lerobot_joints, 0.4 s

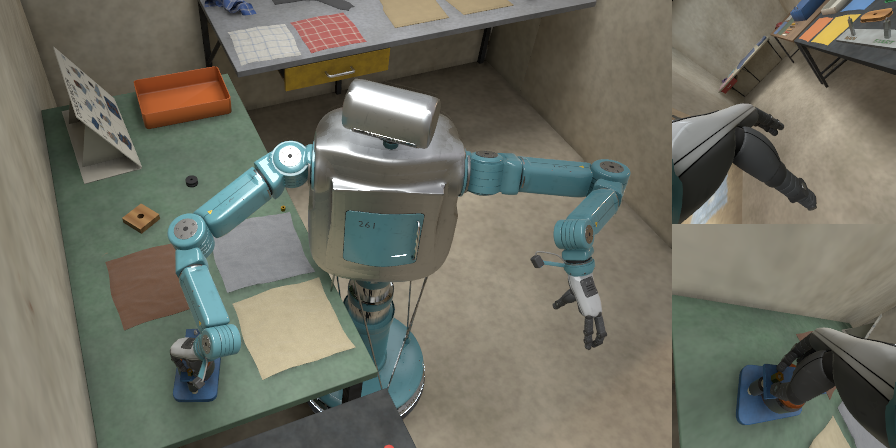R joints 72 53 -75 81 56 -115 145, 466 -457 117, 1 0 -100, -50 -86 0, 8, tips 12 32 124, 18 65 125, 7 44 70. L joints 119 93 -101 131 64 -85 65, 400 430 282, 0 0 -100, -88 -47 0, 96, tips 15 12 123, 21 -106 124, 4 -106 125. Torso joints 343. Base. Camera 1261 -132 1512, -68 1 -73, -3 100 3
{"right_j1.pos": 72.4, "right_j2.pos": 52.6, "right_j3.pos": -75.4, "right_j4.pos": 81.5, "right_j5.pos": 56.1, "right_j6.pos": -114.6, "right_j7.pos": 144.6, "right_grip.pos": 8, "right_thumb_x.pos": 11.8, "right_thumb_y.pos": 31.5, "right_thumb_z.pos": 124.2, "right_index_x.pos": 18.4, "right_index_y.pos": 65.1, "right_index_z.pos": 125.0, "right_middle_x.pos": 6.8, "right_middle_y.pos": 44.0, "right_middle_z.pos": 70.1, "left_j1.pos": 119.1, "left_j2.pos": 92.9, "left_j3.pos": -100.7, "left_j4.pos": 130.8, "left_j5.pos": 63.8, "left_j6.pos": -84.7, "left_j7.pos": 65.2, "left_grip.pos": 100, "left_thumb_x.pos": 15.2, "left_thumb_y.pos": 12.0, "left_thumb_z.pos": 123.1, "left_index_x.pos": 21.2, "left_index_y.pos": -105.7, "left_index_z.pos": 124.2, "left_middle_x.pos": 4.1, "left_middle_y.pos": -106.2, "left_middle_z.pos": 125.3, "t1.pos": 343.5, "forward.pos": 0.0, "left.pos": 0.0, "turn_left.pos": 0.0}

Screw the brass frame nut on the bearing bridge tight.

{"right_j1.pos": 72.4, "right_j2.pos": 52.6, "right_j3.pos": -75.4, "right_j4.pos": 81.5, "right_j5.pos": 56.1, "right_j6.pos": -114.6, "right_j7.pos": 144.6, "right_grip.pos": 0, "right_thumb_x.pos": 7.9, "right_thumb_y.pos": 45.4, "right_thumb_z.pos": 123.4, "right_index_x.pos": 23.6, "right_index_y.pos": 51.7, "right_index_z.pos": 123.1, "right_middle_x.pos": 6.8, "right_middle_y.pos": 44.0, "right_middle_z.pos": 70.2, "left_j1.pos": 119.1, "left_j2.pos": 92.9, "left_j3.pos": -100.7, "left_j4.pos": 130.8, "left_j5.pos": 63.8, "left_j6.pos": -84.7, "left_j7.pos": 65.1, "left_grip.pos": 100, "left_thumb_x.pos": 15.2, "left_thumb_y.pos": 12.0, "left_thumb_z.pos": 123.1, "left_index_x.pos": 21.2, "left_index_y.pos": -105.7, "left_index_z.pos": 124.2, "left_middle_x.pos": 4.1, "left_middle_y.pos": -106.2, "left_middle_z.pos": 125.3, "t1.pos": 343.5, "forward.pos": 0.0, "left.pos": 0.0, "turn_left.pos": 0.0}
